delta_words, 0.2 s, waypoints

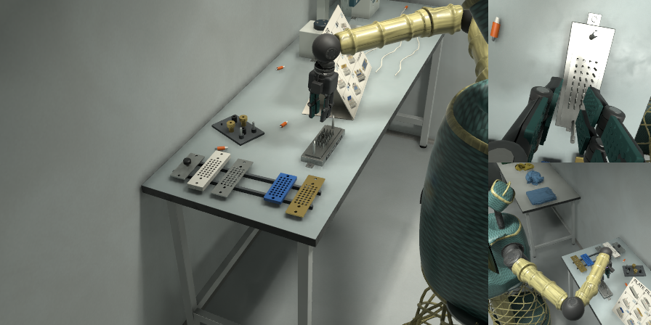R 194 1005 1663, -6 100 3, 82 7 -57, 29. Base. Camera 1140, -3 58 81, 100 5 0

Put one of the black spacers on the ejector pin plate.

R left 18 up 9 away 10 tipaway 1 cw 8 tipleft 4 close 7 B500500500
